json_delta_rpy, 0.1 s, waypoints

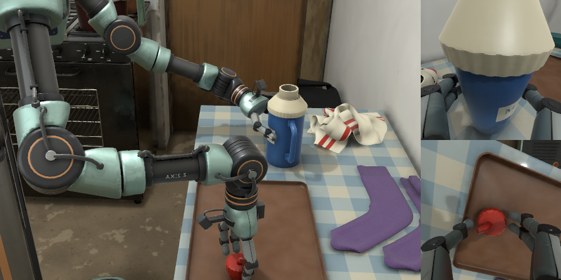R 389 -454 44, 0 0 -100, -6 100 0, 62, tips 0 -39 145, 12 40 146, -12 40 146. L 650 -58 95, 49 -82 -30, -86 -51 -1, 88, tips 0 55 145, 12 -50 147, -12 -51 147. Base. Camera 135 -1144 741, 23 83 -50, 96 -27 0

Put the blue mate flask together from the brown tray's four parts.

{"right": {"position": {"x": 0.1, "y": 0.1, "z": -6.7}, "rotation": {"roll": -0.2, "pitch": -0.1, "yaw": -0.4}, "grip": 0.42, "thumb": {"thumb_x": 0.0, "thumb_y": 8.1, "thumb_z": -1.1}, "index": {"index_x": 0.0, "index_y": -7.0, "index_z": -0.6}, "middle": {"middle_x": 0.0, "middle_y": -7.0, "middle_z": -0.6}}, "left": {"position": {"x": 0.6, "y": 0.4, "z": -0.5}, "rotation": {"roll": -0.2, "pitch": 0.0, "yaw": 0.0}, "grip": 0.59, "thumb": {"thumb_x": 0.0, "thumb_y": -32.1, "thumb_z": -2.1}, "index": {"index_x": 0.0, "index_y": 26.8, "index_z": -2.9}, "middle": {"middle_x": 0.0, "middle_y": 28.0, "middle_z": -2.9}}, "base": {"forward": -0.2, "left": -0.3, "turn_left": 0.0}}
